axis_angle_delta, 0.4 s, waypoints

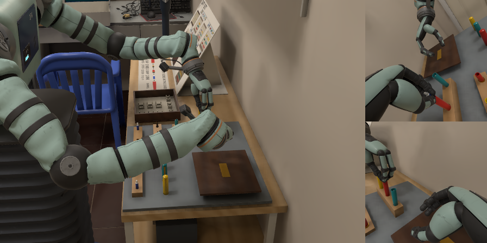R 551 -168 87, -26 59 -77, 91 42 0, 31, tips 13 18 105, 20 61 105, 5 61 106. L 550 -5 100, 3 -13 -99, -50 86 -13, 0, tips 13 -35 103, 19 -46 105, 5 -45 104. Base. Camera 392 -1082 661, 8 87 -48, 100 -9 0

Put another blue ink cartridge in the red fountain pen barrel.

right gripper: 3.1; thumb: 0.0 0.0 0.0; index: 0.0 0.1 0.0; middle: 0.0 0.0 0.0
left position: 0.0 0.0 0.1; gripper: 2.0; thumb: 0.0 1.6 0.1; index: 0.1 -1.5 0.0; middle: 0.1 -1.6 0.1
